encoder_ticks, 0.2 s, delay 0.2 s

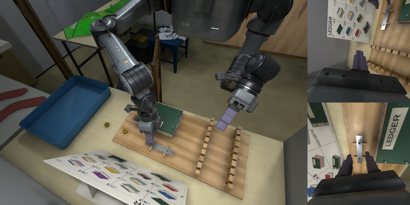R joints 85 16 -93 76 -76 -5 50, 558 -37 109, 10 12 -99, -98 -16 -12, 40. L joints 10 -6 -7 135 35 -100 57, 506 194 260, 72 -25 -65, -67 0 -74, 0. Torso joints 410. Base. Camera 817 141 704, -55 -33 -77, -43 90 -7
3013,2226,988,2918,1189,1989,2620,40,2167,1983,1973,3589,2449,912,2698,0,410,0,0,2048

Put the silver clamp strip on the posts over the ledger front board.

3043,2058,835,2709,1207,2121,2706,40,2167,1982,1973,3589,2449,912,2697,0,411,0,0,2048
